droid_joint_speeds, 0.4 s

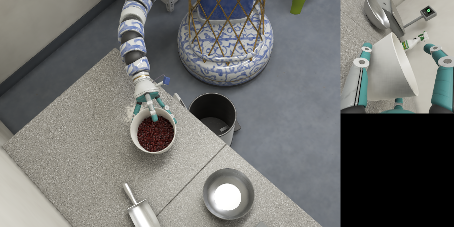R joints 9 7 21 25 75 -14 33, 892 -326 996, 94 30 -16, 34 -80 49, 139, tips 0 -69 153, 60 35 147, -78 52 140. Torso joints 548. Camera 1417 -188 2299, -39 -6 -92, 1 100 -7

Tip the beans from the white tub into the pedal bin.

[0.18, -0.04, 0.03, 0.14, 0.17, -0.07, 0.16, 0.13, 0.000, 0.000, 0.000, 0.000, 0.000, 0.000, 0.000, 0.000, 0.000, 0.000]
